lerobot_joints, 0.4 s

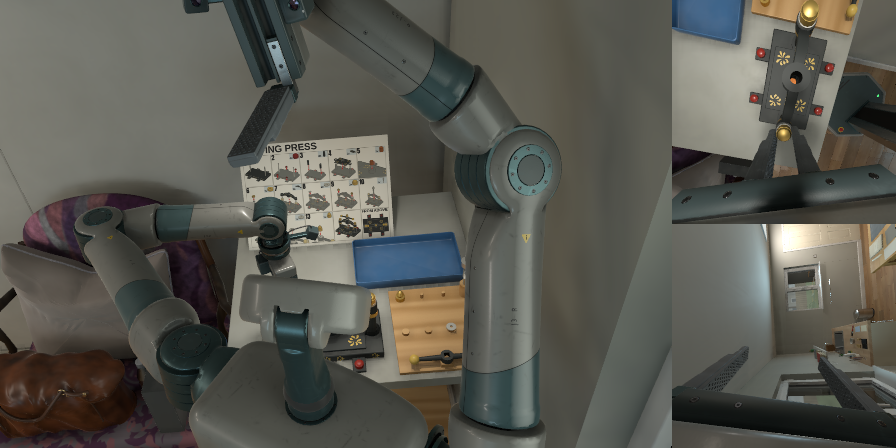R joints 143 -8 -47 64 51 86 53, -2 -6 1904, -93 -35 9, 0 -25 -97, 128. L joints 84 70 -88 129 -94 89 -159, 451 360 1011, 0 0 -100, -62 -79 0, 27. Torso joints 784. Base. Camera -316 -307 2119, 63 41 -66, 49 -87 -7
{"right_j1.pos": 143.3, "right_j2.pos": -8.5, "right_j3.pos": -47.1, "right_j4.pos": 63.6, "right_j5.pos": 50.8, "right_j6.pos": 86.3, "right_j7.pos": 53.0, "right_grip.pos": 100, "left_j1.pos": 84.1, "left_j2.pos": 69.7, "left_j3.pos": -88.0, "left_j4.pos": 128.9, "left_j5.pos": -93.9, "left_j6.pos": 88.6, "left_j7.pos": -158.8, "left_grip.pos": 21, "t1.pos": 784.0, "forward.pos": 0.0, "left.pos": 0.0, "turn_left.pos": 0.0}

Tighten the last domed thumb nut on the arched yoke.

{"right_j1.pos": 143.3, "right_j2.pos": -8.5, "right_j3.pos": -47.1, "right_j4.pos": 63.7, "right_j5.pos": 50.7, "right_j6.pos": 86.3, "right_j7.pos": 52.9, "right_grip.pos": 100, "left_j1.pos": 84.1, "left_j2.pos": 69.8, "left_j3.pos": -87.9, "left_j4.pos": 128.7, "left_j5.pos": -93.8, "left_j6.pos": 88.6, "left_j7.pos": -157.5, "left_grip.pos": 0, "t1.pos": 784.4, "forward.pos": 0.2, "left.pos": -0.1, "turn_left.pos": 0.0}
